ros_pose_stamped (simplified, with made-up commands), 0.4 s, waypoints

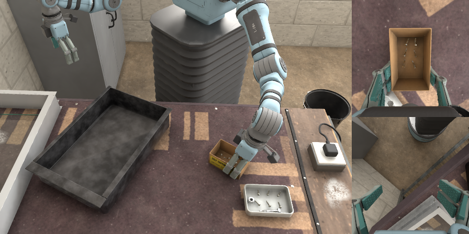R 552 -212 938, 0 0 -100, 0 100 0, 120. L 381 525 833, 4 -21 -98, -98 -21 1, 71. Camera 890 797 1625, -46 -51 -73, -74 67 0
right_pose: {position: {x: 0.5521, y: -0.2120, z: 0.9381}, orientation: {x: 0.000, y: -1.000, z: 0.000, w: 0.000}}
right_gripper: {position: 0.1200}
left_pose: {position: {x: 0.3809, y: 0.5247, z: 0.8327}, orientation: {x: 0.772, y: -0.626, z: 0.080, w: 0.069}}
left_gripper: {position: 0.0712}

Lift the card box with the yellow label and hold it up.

right_pose: {position: {x: 0.5533, y: -0.2055, z: 0.9378}, orientation: {x: -0.015, y: -1.000, z: -0.012, w: 0.001}}
left_pose: {position: {x: 0.3811, y: 0.5247, z: 0.8375}, orientation: {x: 0.773, y: -0.626, z: 0.080, w: 0.068}}
left_gripper: {position: 0.0670}
